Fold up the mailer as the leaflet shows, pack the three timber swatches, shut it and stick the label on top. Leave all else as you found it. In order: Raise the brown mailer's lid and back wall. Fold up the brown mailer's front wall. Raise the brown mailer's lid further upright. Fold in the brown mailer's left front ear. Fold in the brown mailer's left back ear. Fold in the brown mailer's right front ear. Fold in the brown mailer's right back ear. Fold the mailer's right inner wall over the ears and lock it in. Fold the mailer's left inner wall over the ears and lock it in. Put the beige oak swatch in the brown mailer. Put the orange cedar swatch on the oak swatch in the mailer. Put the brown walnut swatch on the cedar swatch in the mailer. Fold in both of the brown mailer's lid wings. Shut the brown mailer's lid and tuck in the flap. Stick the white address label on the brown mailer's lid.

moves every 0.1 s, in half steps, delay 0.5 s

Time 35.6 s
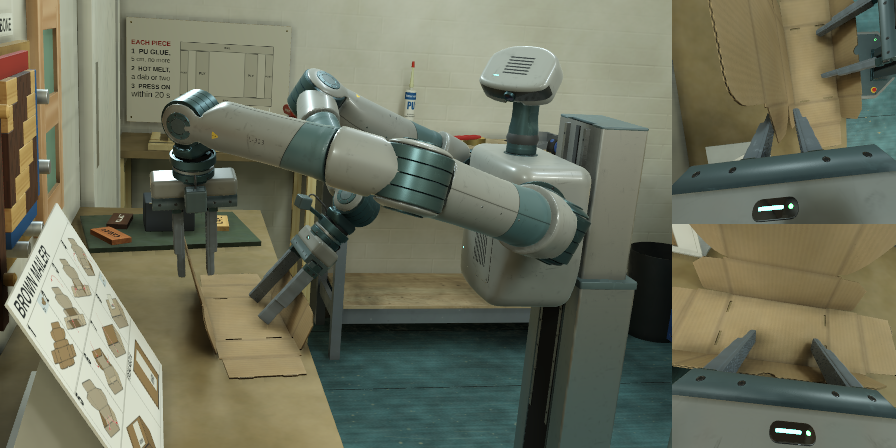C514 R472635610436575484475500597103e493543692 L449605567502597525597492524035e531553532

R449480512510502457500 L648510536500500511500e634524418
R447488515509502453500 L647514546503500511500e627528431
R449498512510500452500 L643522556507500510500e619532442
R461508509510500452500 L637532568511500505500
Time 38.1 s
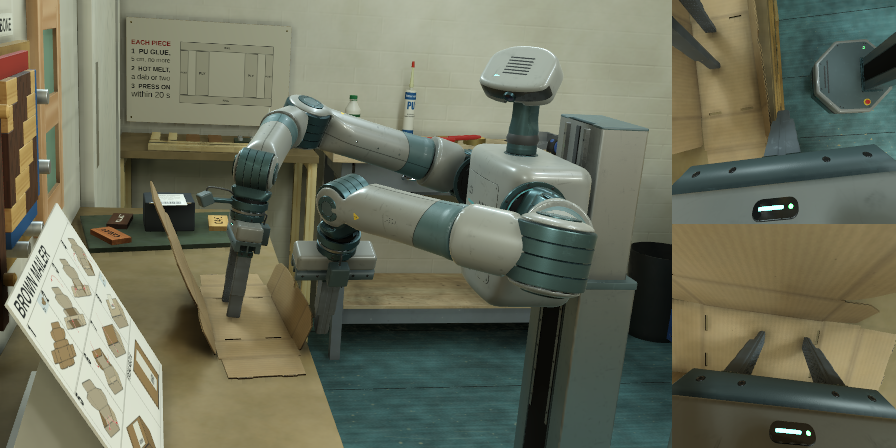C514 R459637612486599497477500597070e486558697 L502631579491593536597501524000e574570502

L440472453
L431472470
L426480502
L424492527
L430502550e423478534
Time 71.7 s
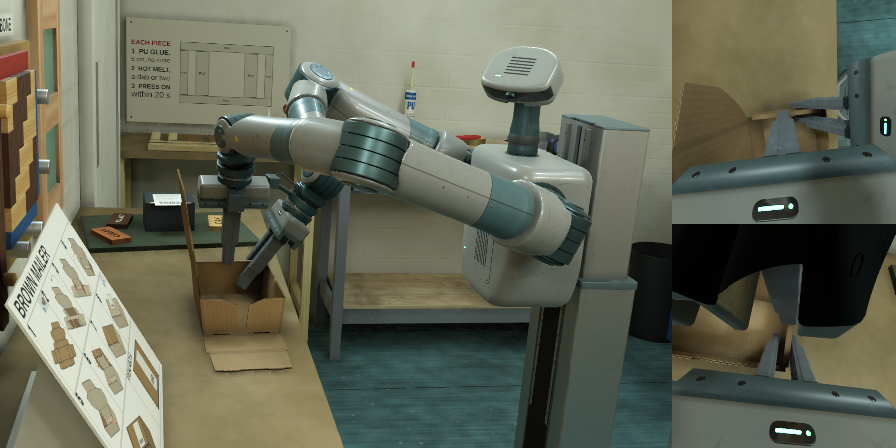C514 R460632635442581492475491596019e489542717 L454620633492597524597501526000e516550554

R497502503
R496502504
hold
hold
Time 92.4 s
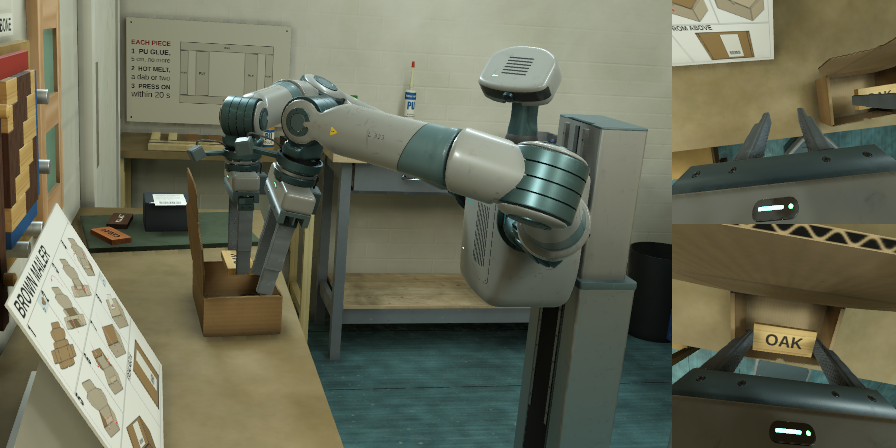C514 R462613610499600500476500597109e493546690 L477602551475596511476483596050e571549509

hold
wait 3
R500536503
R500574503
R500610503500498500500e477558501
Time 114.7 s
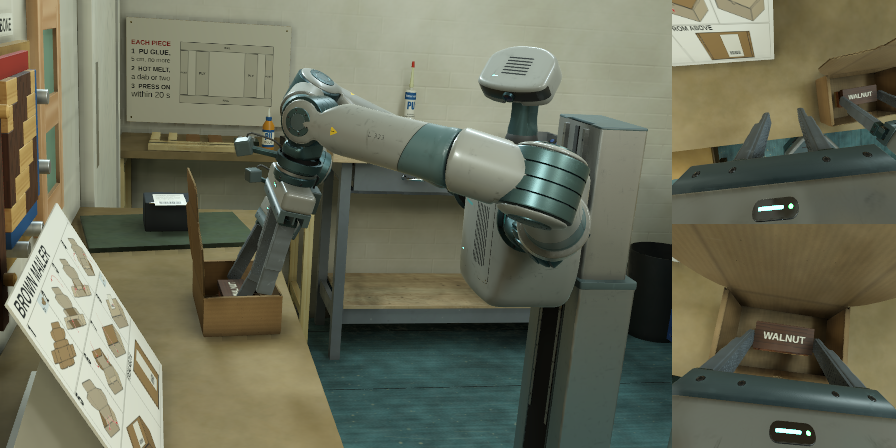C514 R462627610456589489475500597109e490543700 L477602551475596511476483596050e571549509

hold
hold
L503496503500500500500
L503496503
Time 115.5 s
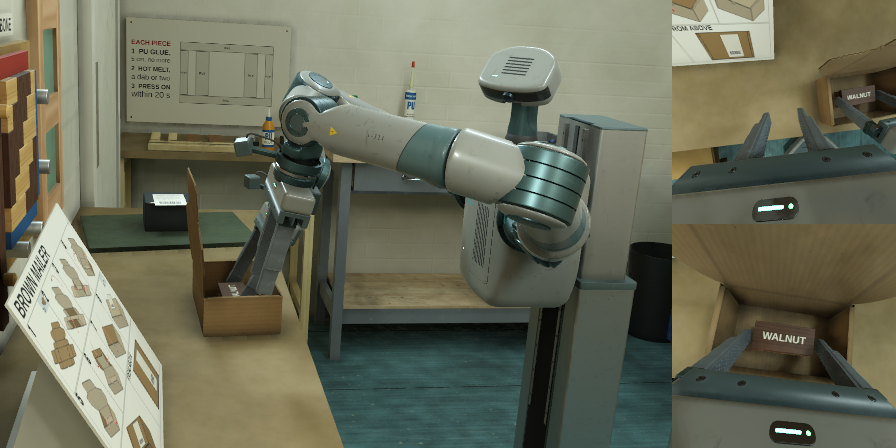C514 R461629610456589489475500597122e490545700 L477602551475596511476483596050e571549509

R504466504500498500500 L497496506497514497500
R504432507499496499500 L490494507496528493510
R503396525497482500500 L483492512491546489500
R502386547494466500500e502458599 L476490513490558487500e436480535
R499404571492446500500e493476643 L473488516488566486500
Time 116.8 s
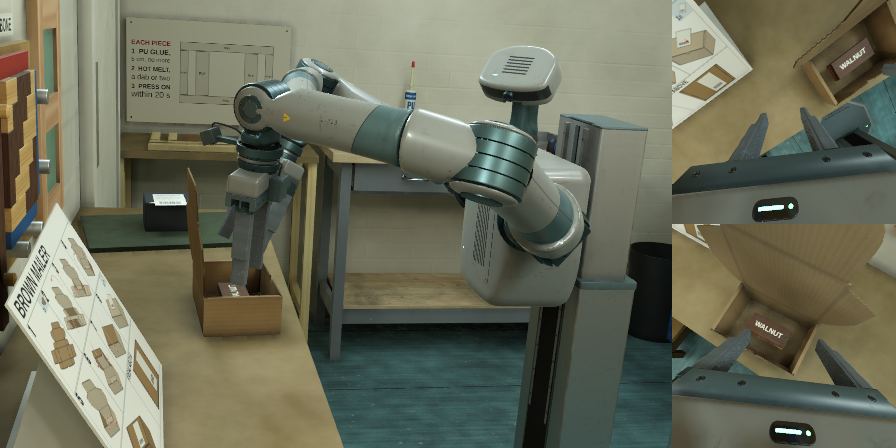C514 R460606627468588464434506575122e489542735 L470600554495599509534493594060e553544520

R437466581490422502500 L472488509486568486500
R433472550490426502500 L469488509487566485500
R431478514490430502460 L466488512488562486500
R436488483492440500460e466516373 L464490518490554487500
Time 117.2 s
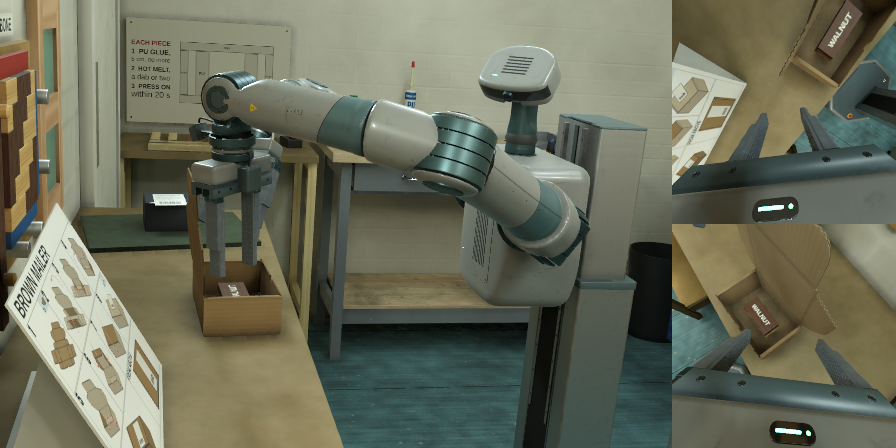C514 R452602639484586451411509545122e488552751 L466598555505600503563495577060e544543526

R444494466494454500460 L461492524491542492500
R462496464496468502467 L468494525494528494500
R480498472497480503500 L476494522496516499500
R491500483 L488494513497508500500e479498527
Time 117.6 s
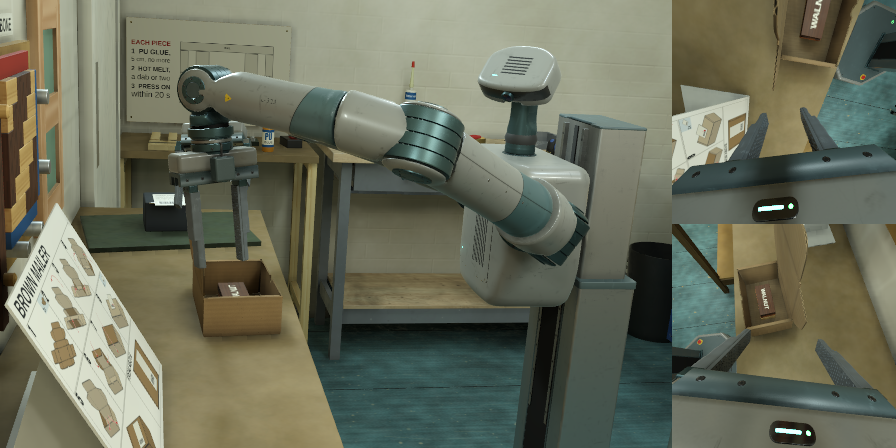C514 R441596651507583444401511504122e486563756 L461597557513599492587493549060e535541535

L496496507e489498517
L500498503500502500500
hold
hold
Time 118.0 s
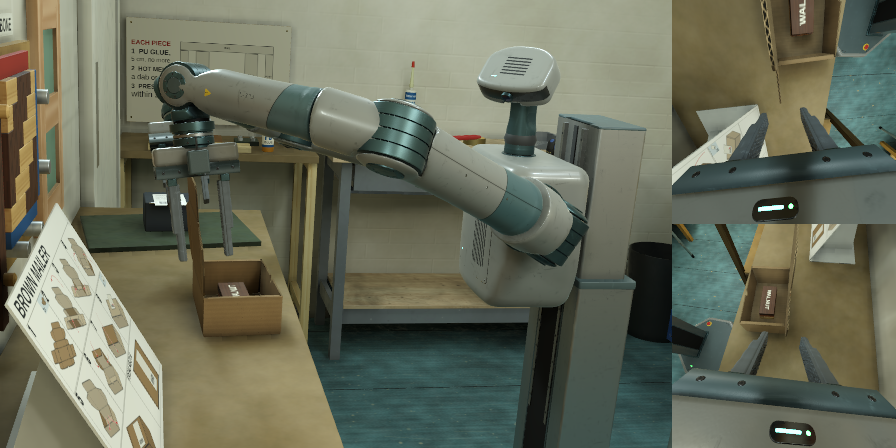C514 R432596647523580444403511477060e482565737 L454596560515598485595490528060e526541545

hold
hold
hold
L503496503
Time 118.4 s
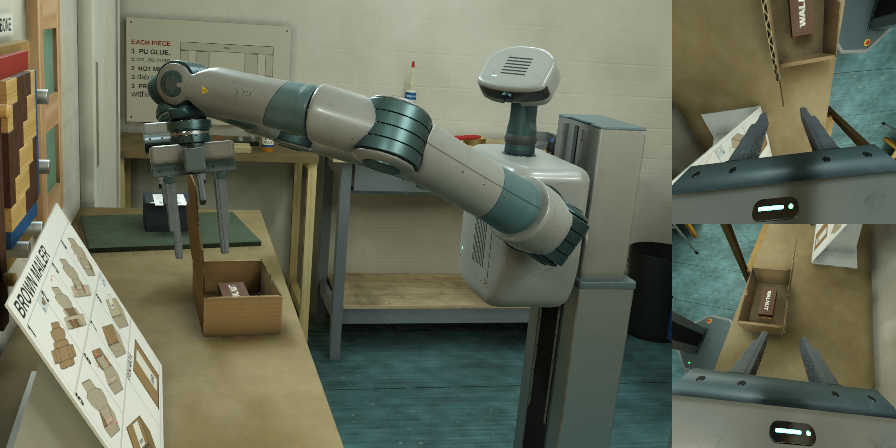C514 R431596646523580445404510474060e481565732 L453596561515598484596490525060e525541547

R504496501
hold
hold
R503498500
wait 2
R513522493500502503500 L501506525499500504500
R522542483500502506500 L497512547499502507500
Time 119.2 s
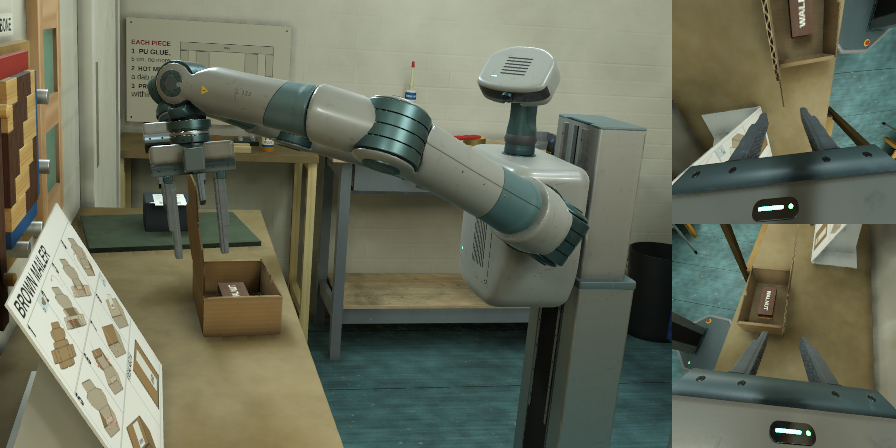C514 R431596645523580445404510475060e481565732 L453596561515598484596490525060e525541548

R526554475500502506500 L494514558
R522550474 L493512551
R515534478 L494508536
R508522486 L496506521
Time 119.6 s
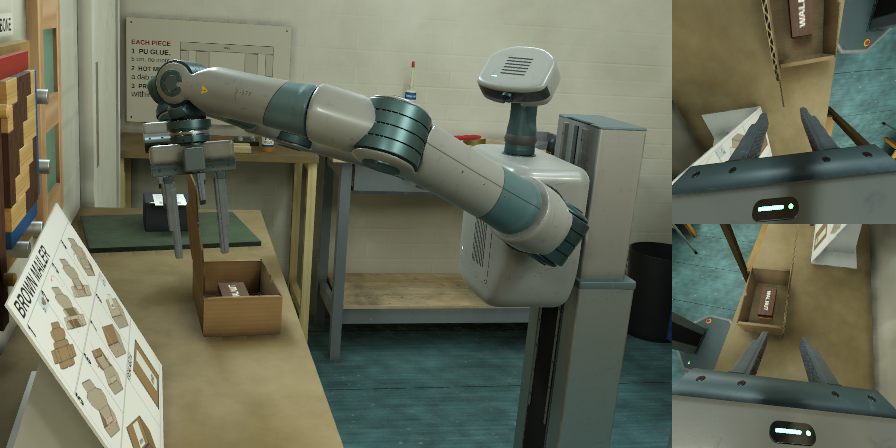C514 R431596645523580445404510475060e481565732 L453596561515598484596490525060e525541548

L500502511
hold
R503498500
R503498500499500501460 L503498503500500500460
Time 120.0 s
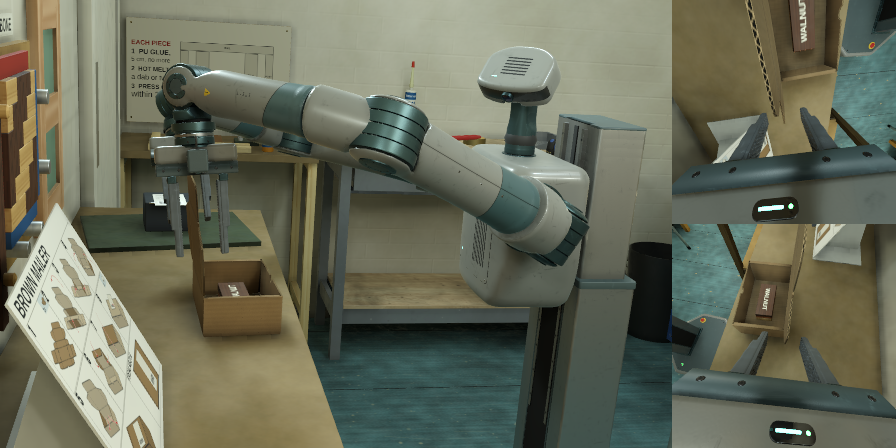C514 R434604641520581445403508476060e481569735 L452598570512598483597493524060e523541549

R503498500499500501460 L503498500500500500460
R501498501500500500460 L503498500500500500460
R503498503500500500478 L503498500500500500480
hold
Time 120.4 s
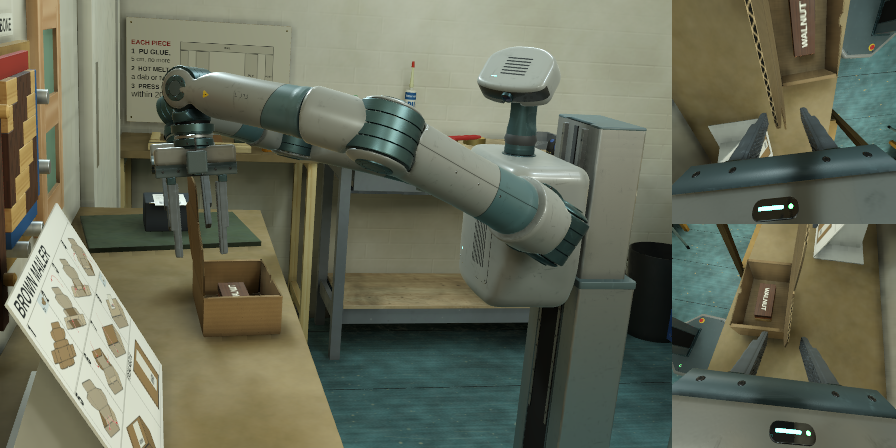C514 R435606640520581445403508476060e480571735 L451599571512598483597493524060e522541550

hold
R504498501500502500500 L503498503499498501500
R509498503500516503500e503492525 L509498503497484503500e499494504
R516498504502530504500e510486554 L516498507496470504500e503492503
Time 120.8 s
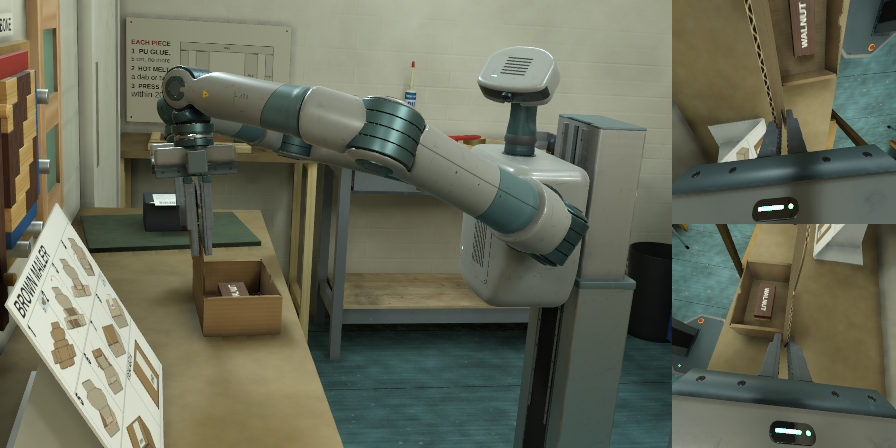C514 R435606640520581445403507476002e480571735 L451599571512598483597493524002e522541550

R521498504502542507500 L520498508496458504500e504492501
R524498504502546507500 L523498511496454504500e506494500
R524498501500546506500 L523498511497452506500
R524498501500546506500 L523498511497452506500
R525500499500548506500 L521498512497452506500
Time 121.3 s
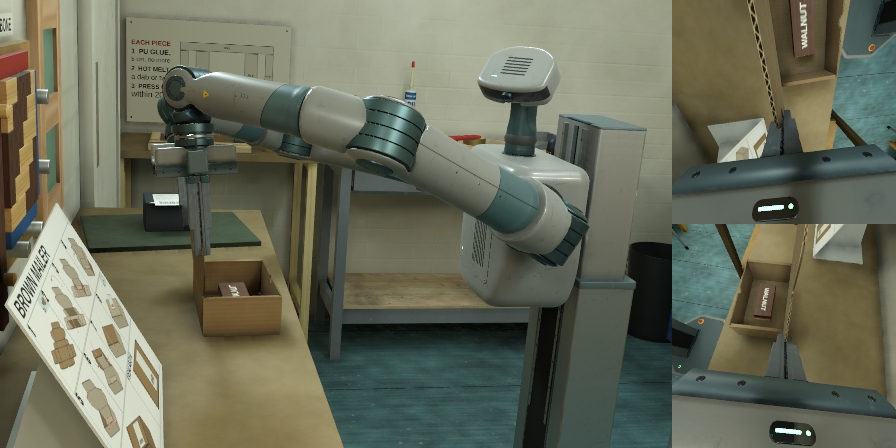C514 R435606640519581444403507478002e481571737 L452599571512598483596493526002e523541550

R524500498500548506500 L522500515499450504500
R525500497499548504500 L522500515499450504500
R524500495499548504500e514454508 L520500517499450504500e506492500
R522500494499548504500e514452497 L519500518499452504500e507490501
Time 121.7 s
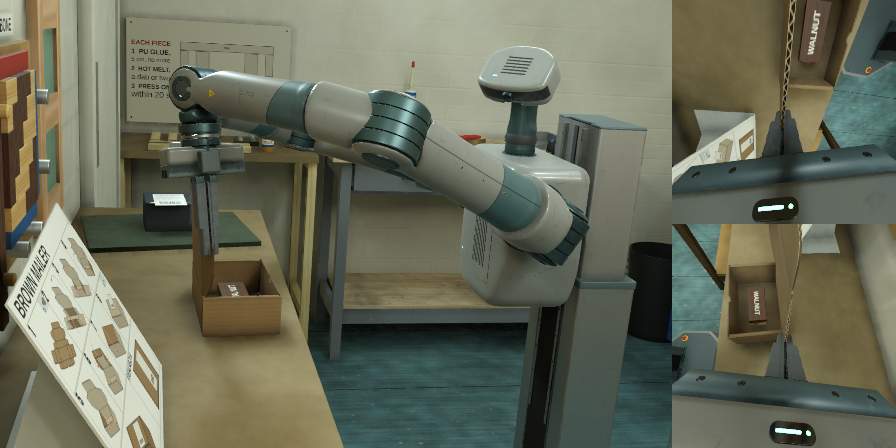C514 R438606640501581442400503502002e484567749 L455598573513598484587497549002e524539549

R522500494499548504500e510452487 L517500517500452506500e507490501
R522502491499546504500e508456477 L516500518500452506500
R522502491497546503500 L515500519500452506500
R520502488497548503500 L515502519500452506500
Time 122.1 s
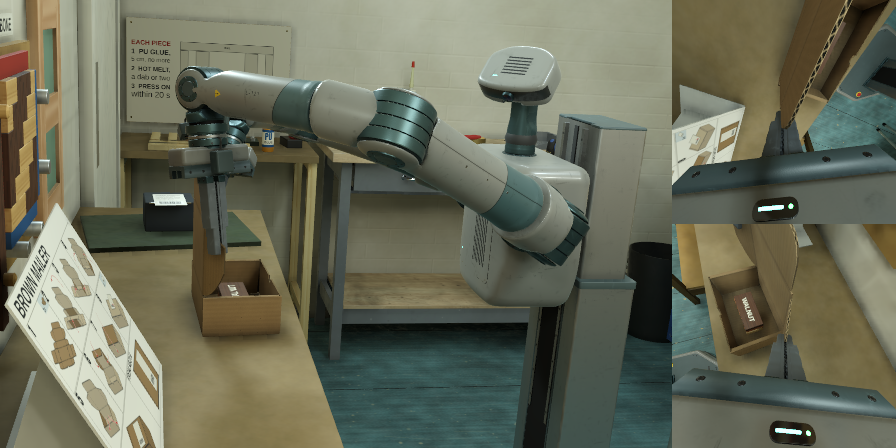C514 R441606640483581444404500529002e487562755 L458599575513598486571500571002e526538547

R520502488497548503500 L513502521502452507500
R518502487497548503500 L512502520502452507500
R518502487496546504500 L510502521503452506500
R517502485496548504500 L508502521503452506500e508492497
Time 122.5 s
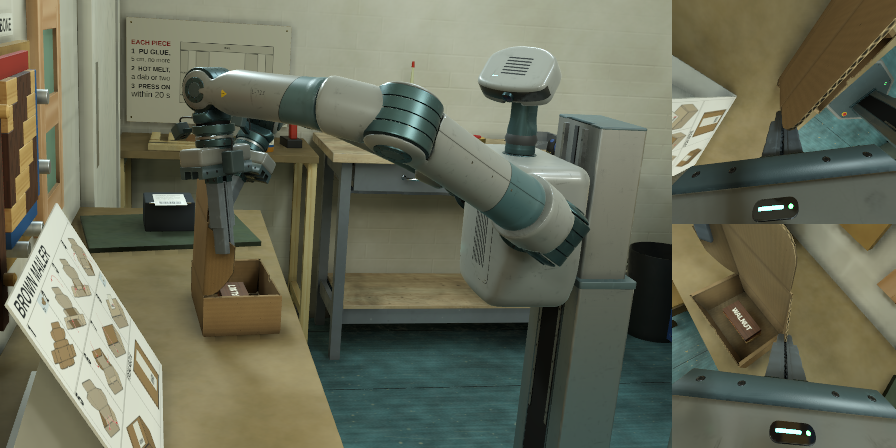C514 R445606639465579450416497554002e489554755 L460599577513599490549503587002e528536547

R515502484494548503500 L508502521504452507500e508490497
R514502483494548503500 L508502521504452507500
R512502484494546503500e498482415 L506502522504452507500
R512502484494546503500e501482412 L505502521504452507500
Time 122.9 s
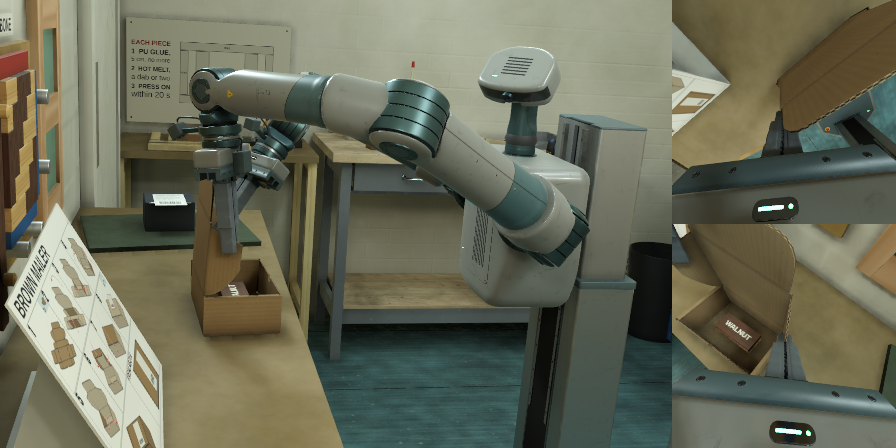C514 R447606637451577459434497575002e489548749 L462599580512599493524504597002e530534545

R511502486493544504500 L505502521504454510500
R513508493492530514500 L512508517500470517500
R516514498492514526500 L519514512495486528500
R518518504491504536500 L524520509492498537500
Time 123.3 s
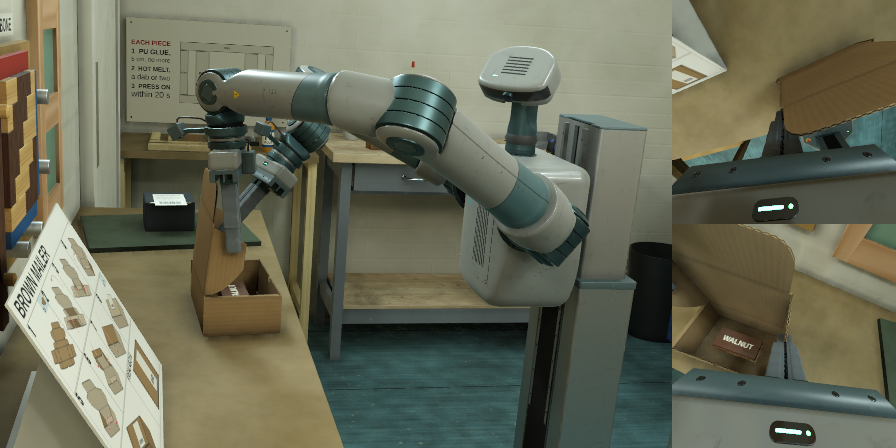C514 R450607635439574472456498590002e489544737 L463600583509600498497502600002e533532544

R517520505491500538500 L527524509491500538500
R516522504491500538500e489526465 L527526509490500540500e553486465
R514524505492500540500 L526528508490500540500e547488471
R514524505492500540500 L526530508490500540500e539502468
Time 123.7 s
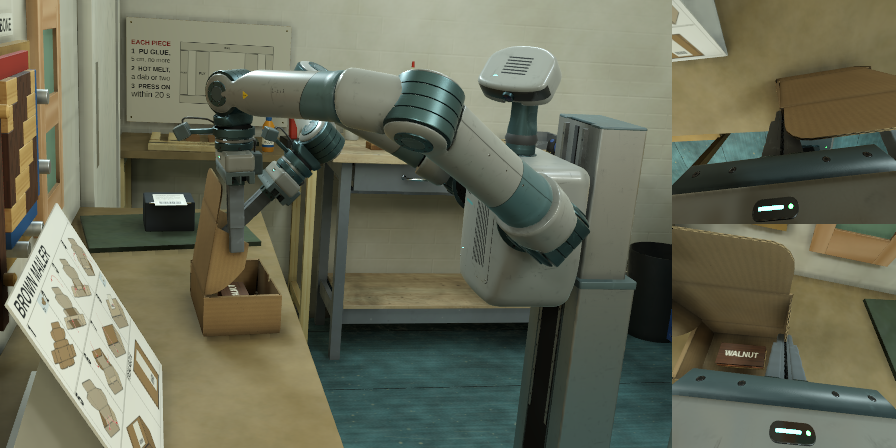C514 R451608632431570485480501598002e489541725 L464600586503600501472500596002e536531543

R513522504492500537500 L523530508492500537500e525522465
R509516503495500526500 L516522507495500526500e512524473
hold
hold
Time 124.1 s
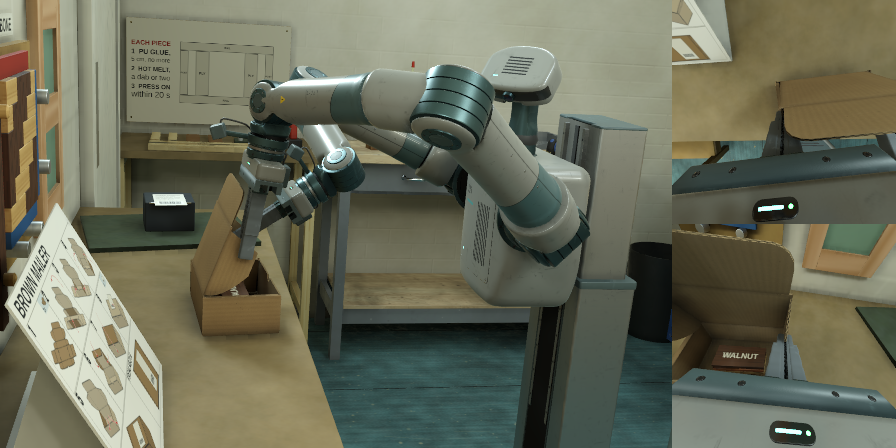C514 R453611633417553482481503598002e487544720 L468604587482598496471499596002e545528536

R501502501
hold
L503502503501502499500
hold
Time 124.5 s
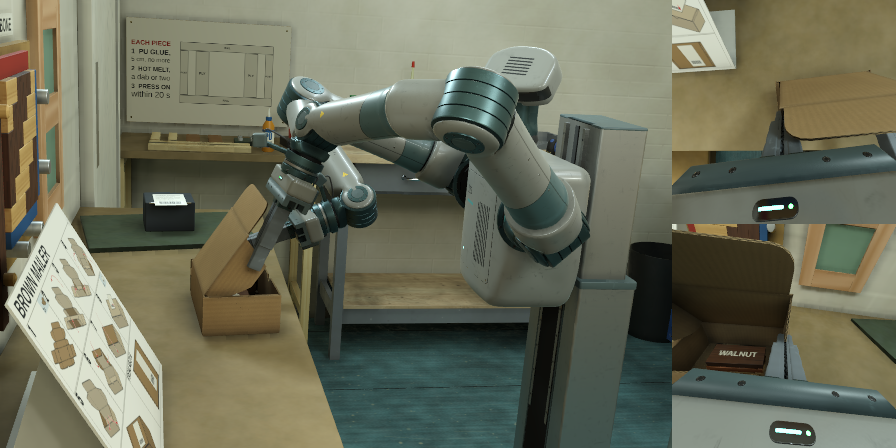C514 R455615633408532479479503598002e486550712 L471608588460591490471497596002e551529530

hold
hold
L503500503500500497516
hold
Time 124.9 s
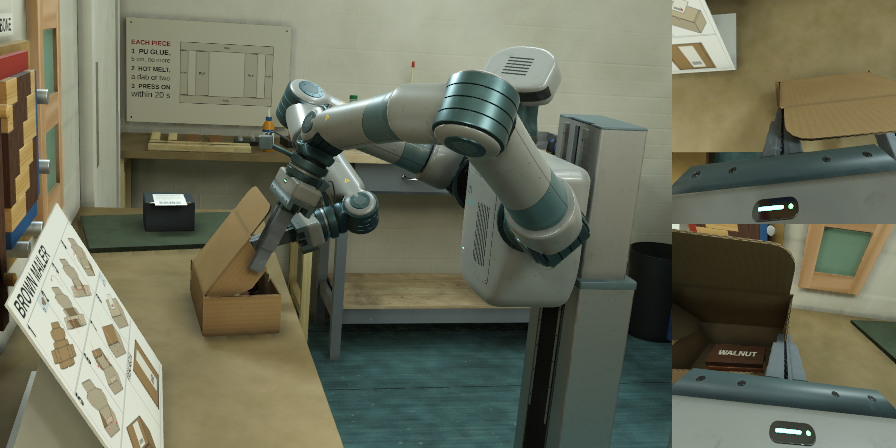C514 R455615633407530479479504598002e485551712 L471609588458590490471497596002e551529530

L500500503
hold
L507480504
L523450508
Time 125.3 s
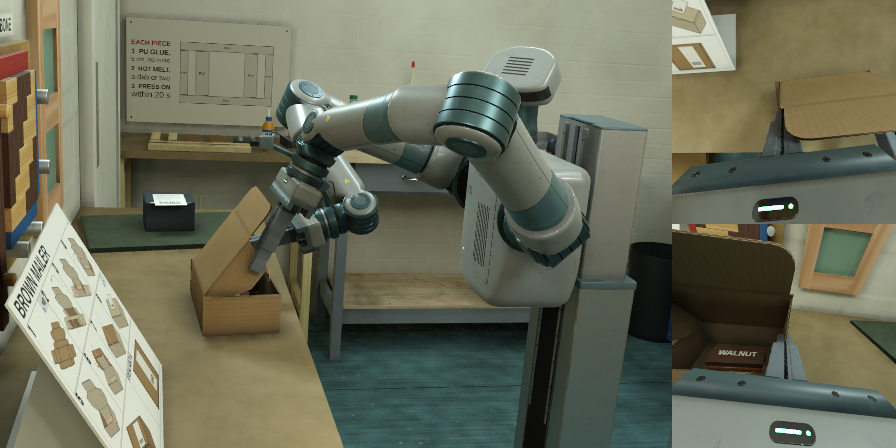C514 R455615633407530480480504598002e485551711 L471609588458590490471497596002e551530530

L530430492498516496500e533504474
L529428461497542489500e538552440
L517438433495566479517e527598420
L500444425494584475500e503602436
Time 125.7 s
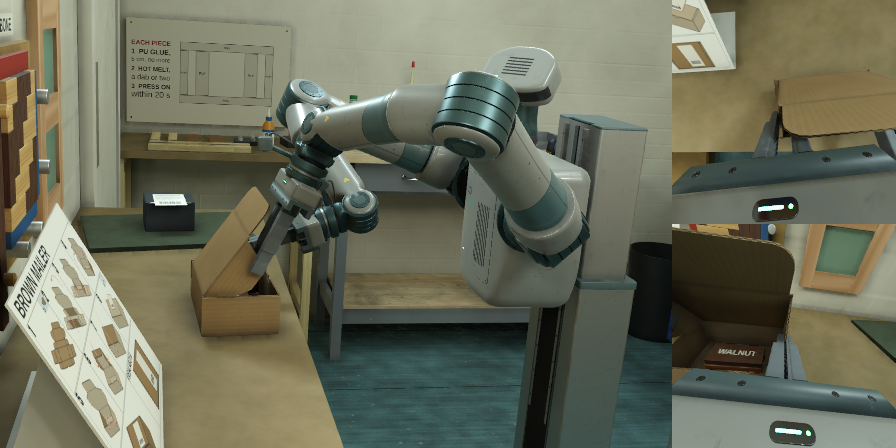C514 R456615633407531479479503598002e486551712 L471609588459591490471497596018e551530530

L484440435492592470518e480568472
L469430460491598472500e452526512
L456424485491600472500e426494548
L449426515491602472500e403476579
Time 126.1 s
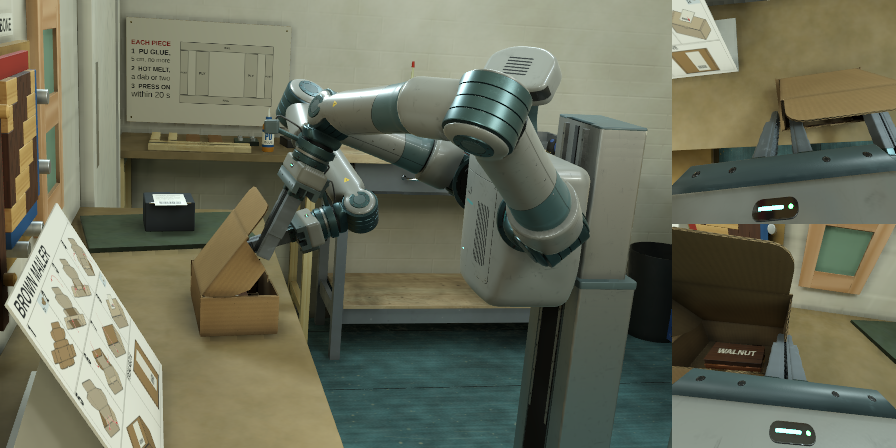C514 R456615633407531480479503598002e486550711 L475599586461592494483499599019e557535523

L446436545491600472500
L450458590491598472500
L452478628492592473500
L457496658491586475500e371488664
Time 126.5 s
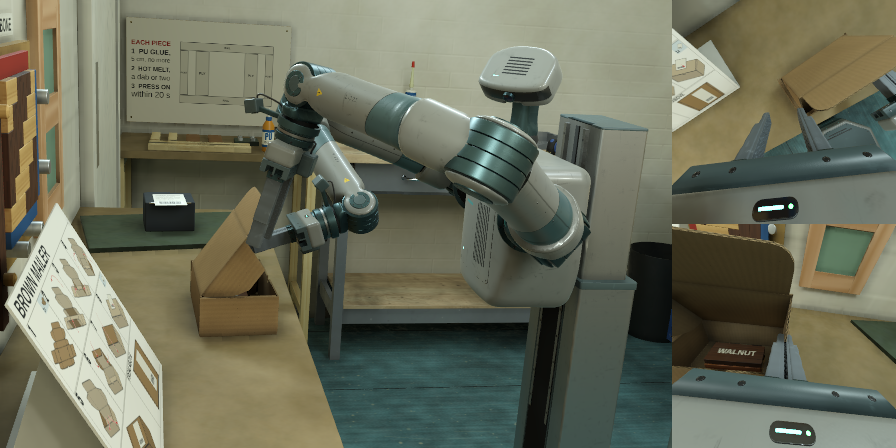C514 R455615633407531480479503598002e486550712 L472590575477597507534501594050e552542521

L463506664492576479500e395478668
L478518648494554486500e425482639
L496528618496530493500e454492592
L520536577499512499500e481504532
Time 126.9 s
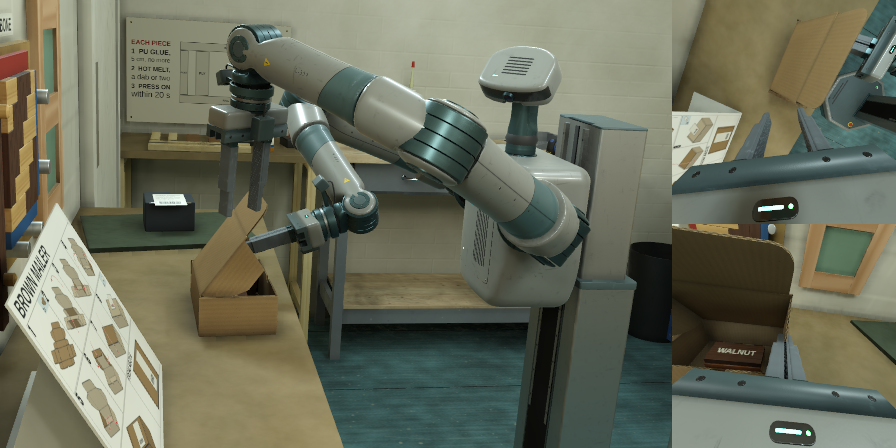C514 R455615633407531480480502598002e486550711 L463580583498599510578495562050e532538540

R503498500 L539542543e498512490
L546550522503500497500e501520473
L540554513503500494500e501526473
L530554509501500501500
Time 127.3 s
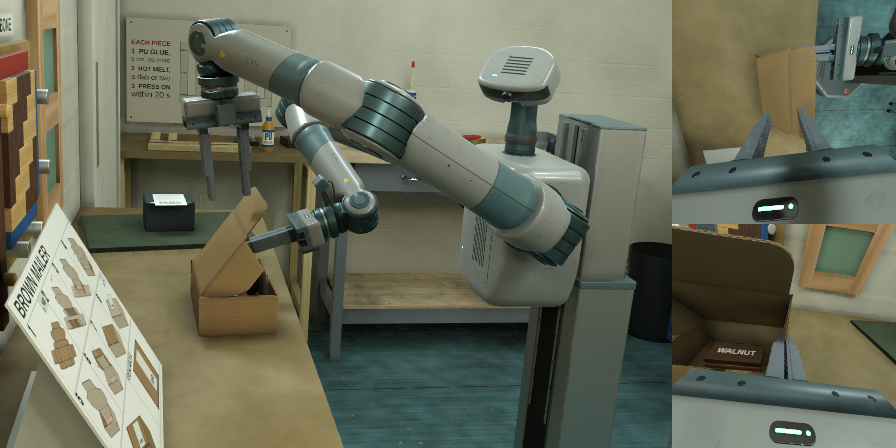C514 R455615633407531480479503598002e486550711 L458581605512599505595487529050e520536559

L519550507497500514500
L507542504494500530500
L499536499491500538500
L491534497490500537500
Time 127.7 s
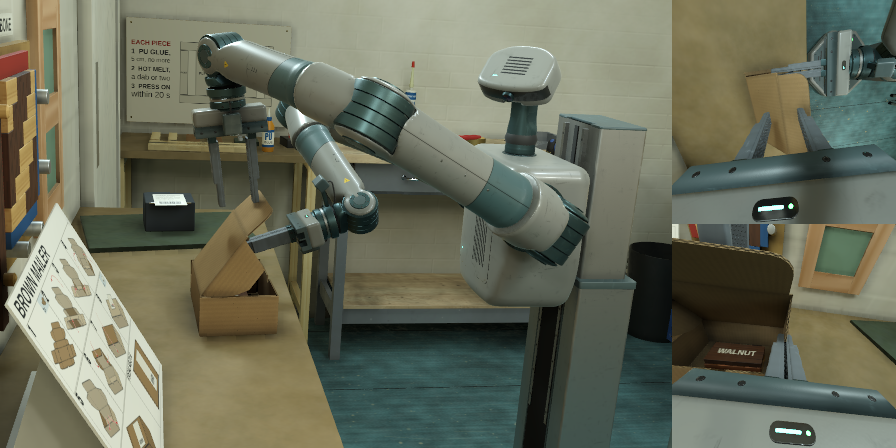C514 R456615633407531480479503598002e486551711 L462587615514599503596486524050e519536562

L484532496492500531491
L479530496492500526500
L480528495495500520500
L483524495
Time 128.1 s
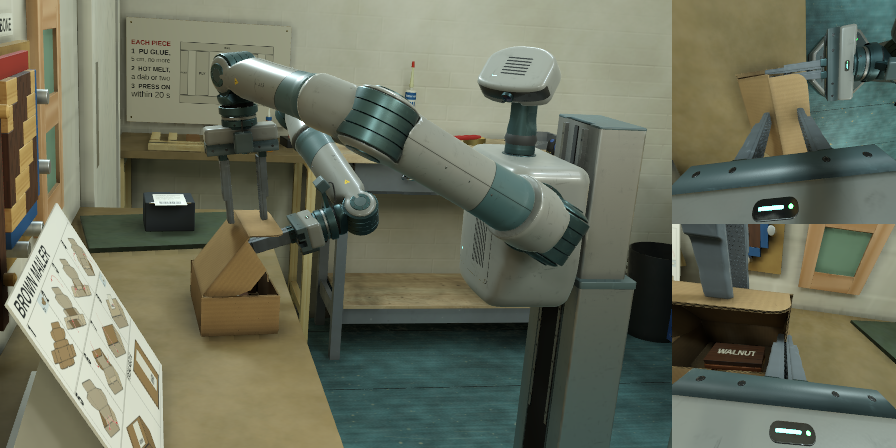C514 R455615633407530479479503598002e485551711 L465595616509600502597491524050e520538556

hold
L496510499
hold
hold
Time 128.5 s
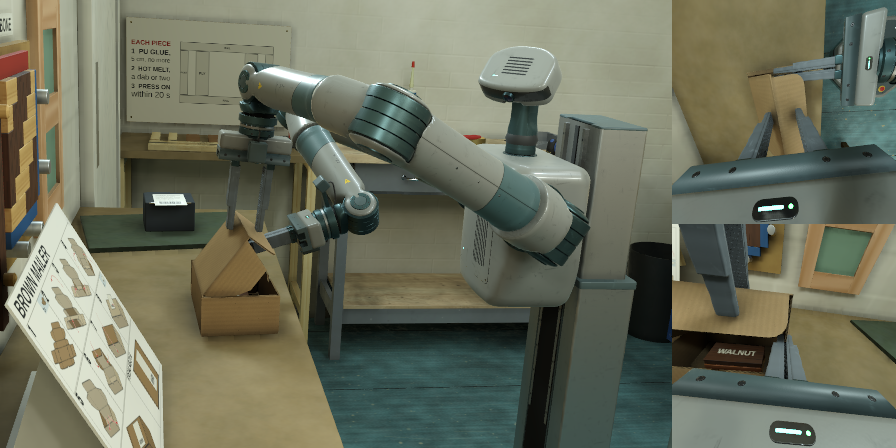C514 R456615633407531480480503598002e485551711 L463599616489599497596511524042e524537552

hold
hold
R504496501500500500514
hold
